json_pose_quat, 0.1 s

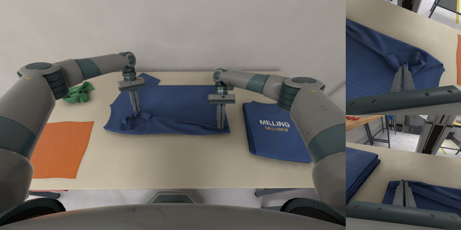R 513 -250 836, -76 0 -65, 0 100 0, 4. L 610 201 853, -49 -8 -87, -49 85 19, 5. Base. Head 0 55. Camera 129 0 1490, 57 0 -82, 0 -100 0
{"right": {"position": [0.513, -0.250, 0.836], "rotation": [0.419, 0.000, -0.908, 0.001], "gripper": 0.004}, "left": {"position": [0.610, 0.201, 0.853], "rotation": [0.257, 0.270, -0.928, -0.030], "gripper": 0.005}, "base": [0.000, 0.000, 0.000], "head": [0.001, 0.959]}

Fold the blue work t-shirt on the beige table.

{"right": {"position": [0.526, -0.252, 0.834], "rotation": [0.405, 0.000, -0.914, 0.001], "gripper": 0.000}, "left": {"position": [0.629, 0.202, 0.844], "rotation": [0.249, 0.270, -0.930, -0.027], "gripper": 0.007}}
